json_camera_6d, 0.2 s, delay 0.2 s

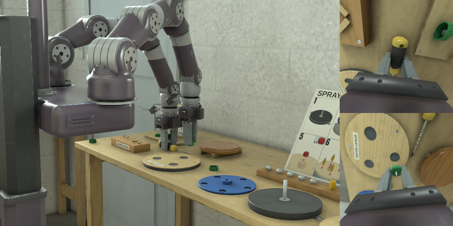R 70 95 1643, 0 98 17, 46 -15 87, 28. L -4 128 1823, -1 99 16, 80 -9 59, 33. Base. Camera 447, 1 -99 -17
{"right": {"position": [0.070, 0.095, 1.643], "rotation": [-0.887, -0.084, 0.453, 0.461, -0.152, 0.874], "gripper": 0.028}, "left": {"position": [-0.004, 0.128, 1.823], "rotation": [-0.596, -0.136, 0.791, 0.803, -0.088, 0.590], "gripper": 0.033}, "base": [0.000, 0.000, 0.000]}

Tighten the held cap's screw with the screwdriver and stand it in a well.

{"right": {"position": [0.070, 0.095, 1.643], "rotation": [-0.887, -0.084, 0.453, 0.461, -0.152, 0.874], "gripper": 0.019}, "left": {"position": [-0.003, 0.130, 1.823], "rotation": [-0.597, -0.135, 0.791, 0.802, -0.086, 0.591], "gripper": 0.048}, "base": [0.000, 0.000, 0.000]}
